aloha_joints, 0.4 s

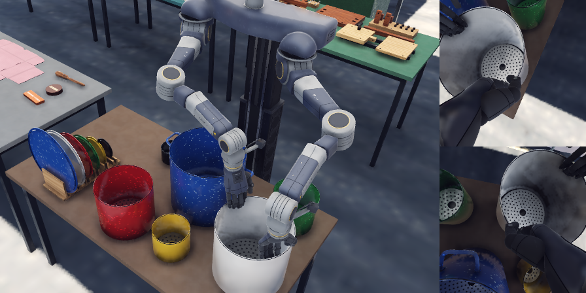R joints -26 79 -99 50 91 -73 16, 355 190 295, -35 -47 -81, 35 73 -58, 14, tips 51 87 77, 21 115 120, 4 115 122, -12 115 119, -30 109 99. L joints 52 82 -104 48 92 -79 -123, 526 495 300, 23 53 -82, 46 68 57, 13, tips 51 -86 77, 20 -114 121, 3 -113 123, -13 -113 120, -30 -109 99. Torso joints 737. Base. Camera 1255 737 1345, -63 -44 -64, -60 80 5
[0.899, 1.432, -1.824, 0.839, 1.611, -1.382, -2.152, 0.13, 0.051, -0.086, 0.077, 0.020, -0.114, 0.121, 0.003, -0.113, 0.123, -0.013, -0.113, 0.120, -0.030, -0.109, 0.099, -0.462, 1.372, -1.721, 0.876, 1.586, -1.275, 0.283, 0.14, 0.051, 0.087, 0.077, 0.021, 0.115, 0.120, 0.004, 0.115, 0.122, -0.012, 0.115, 0.119, -0.030, 0.109, 0.099, 0.737, 0.000, 0.000, 0.000]

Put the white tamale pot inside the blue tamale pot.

[0.905, 1.445, -1.830, 0.828, 1.585, -1.358, -2.147, 0.00, 0.051, -0.086, 0.077, 0.020, -0.099, 0.127, 0.004, -0.098, 0.125, -0.012, -0.099, 0.124, -0.030, -0.109, 0.099, -0.458, 1.368, -1.726, 0.890, 1.593, -1.315, 0.294, 0.00, 0.050, 0.087, 0.077, 0.021, 0.102, 0.125, 0.004, 0.100, 0.125, -0.012, 0.100, 0.123, -0.030, 0.109, 0.099, 0.778, 0.000, 0.000, 0.000]
